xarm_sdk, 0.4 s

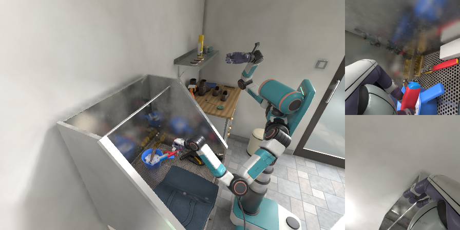R 369 -61 1549, 6 99 14, 100 -5 -7, 93, tips 15 -10 122, 21 103 119, 4 105 123, -13 105 119, -28 101 98. L 580 383 1017, 38 23 -90, -73 67 -14, 0, tips 15 -39 122, 16 -59 122, 7 -33 70, -8 -29 64, -17 -31 56. Camera 249 1097 1802, 38 -75 -54, -90 -44 -1
right.set_servo_cartesian([369.4, -60.5, 1548.8, -25.9, -81.0, -67.5])
right.set_gripper_position(850)
right.move_thumb(14.9, -9.7, 122.0)
right.move_index(21.3, 103.4, 119.1)
right.move_middle(3.9, 105.1, 122.9)
right.move_ring(-12.5, 105.4, 119.5)
right.move_little(-28.4, 101.5, 98.4)
left.set_servo_cartesian([579.8, 382.6, 1017.3, -171.2, 24.8, -129.1])
left.set_gripper_position(0)
left.move_thumb(15.2, -38.8, 122.4)
left.move_index(16.2, -59.0, 121.7)
left.move_middle(6.7, -32.5, 70.1)
left.move_ring(-8.2, -29.0, 64.2)
left.move_little(-16.9, -31.2, 56.2)

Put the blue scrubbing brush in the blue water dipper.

right.set_servo_cartesian([369.6, -60.6, 1548.9, -25.6, -81.1, -67.7])
left.set_servo_cartesian([669.6, 354.0, 1035.4, -168.3, 11.9, -117.8])
left.move_thumb(20.2, -66.8, 107.4)
left.move_index(21.2, -34.1, 111.7)
left.move_middle(6.7, -32.5, 69.8)
left.move_ring(-8.7, -29.3, 63.0)
left.move_little(-16.6, -31.2, 56.4)
